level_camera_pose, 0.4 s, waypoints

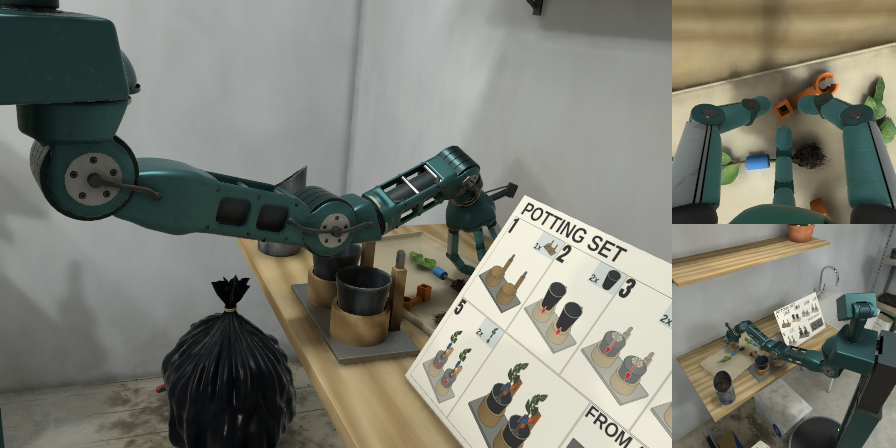R 314 441 1127, 37 92 12, -17 19 -97, 34, tips 0 -25 152, 22 13 152, -22 13 152. Base. Camera 1367, 2 32 95, 100 -7 0
R579610532537592512483519403034t500500500i500500500m500500500 B500500500

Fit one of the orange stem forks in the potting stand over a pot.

R580615532537592512483520403034
